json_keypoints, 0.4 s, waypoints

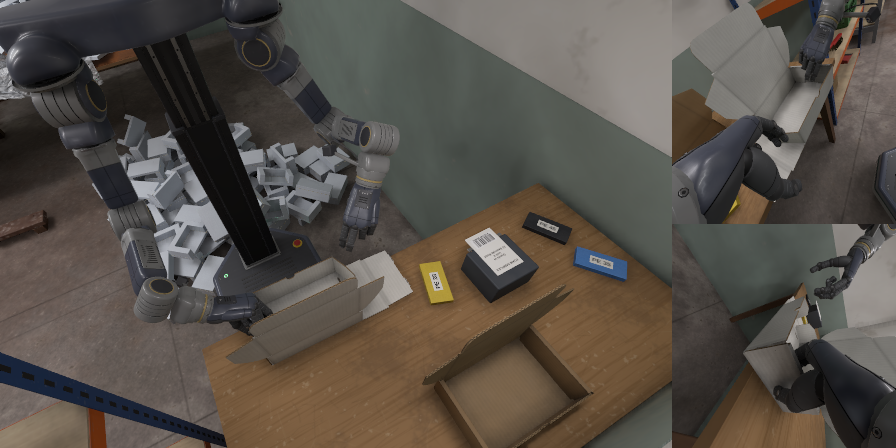R 544 -61 871, 48 16 -86, -10 99 12, 6, tips 15 36 124, 23 57 125, 6 56 124, -11 44 56, -22 42 51. L 455 227 951, -13 -12 -98, -76 65 2, 60, tips 15 -10 125, 23 -84 126, 6 -84 125, -10 -40 67, -21 -39 60. Base. Camera 913 18 1643, -57 22 -79, 45 89 -8
{"right": {"points": [486.1, -80.1, 975.2, 544.9, -74.2, 869.9, 542.3, -48.6, 873.1], "thumb": [14.7, 35.7, 123.9], "index": [23.4, 57.3, 124.7], "middle": [6.0, 55.9, 123.7], "ring": [-10.6, 44.0, 55.9], "little": [-22.0, 42.0, 50.8]}, "left": {"points": [470.7, 240.5, 1068.9, 424.8, 252.5, 951.7, 485.4, 200.8, 949.8], "thumb": [15.0, -9.7, 124.8], "index": [23.5, -84.3, 125.7], "middle": [6.3, -84.4, 125.4], "ring": [-9.8, -40.2, 66.5], "little": [-21.1, -39.1, 59.7]}, "base": [0.0, 0.0, 0.000]}

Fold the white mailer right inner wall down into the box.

{"right": {"points": [485.3, -78.8, 962.5, 541.8, -69.2, 856.6, 539.8, -49.5, 859.2], "thumb": [16.2, 46.0, 120.9], "index": [23.2, 57.0, 124.3], "middle": [5.9, 53.4, 122.7], "ring": [-9.8, 42.8, 56.5], "little": [-22.2, 42.2, 50.9]}, "left": {"points": [454.3, 252.1, 1022.3, 408.8, 264.1, 905.0, 468.3, 211.7, 903.4], "thumb": [15.1, -10.6, 124.7], "index": [23.5, -84.5, 125.7], "middle": [6.3, -83.3, 125.6], "ring": [-9.9, -40.2, 66.6], "little": [-21.8, -39.1, 59.6]}, "base": [0.0, 0.1, 0.001]}
